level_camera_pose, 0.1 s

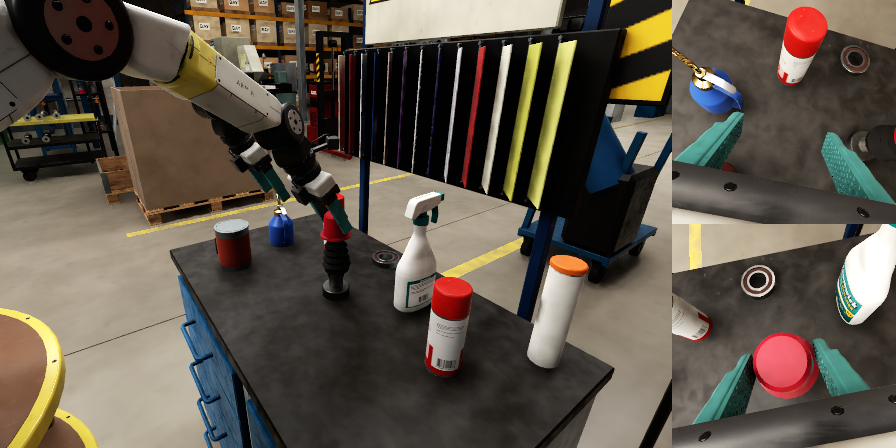R -2 322 765, 40 86 30, 61 -1 -79, 62. L -160 288 897, 40 87 30, 60 -1 -80, 86. Camera 514, 0 39 92, 100 1 0
R500581441540586530561499421062 L460572474540587530560499420086

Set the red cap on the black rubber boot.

R500582441540586530561499421053
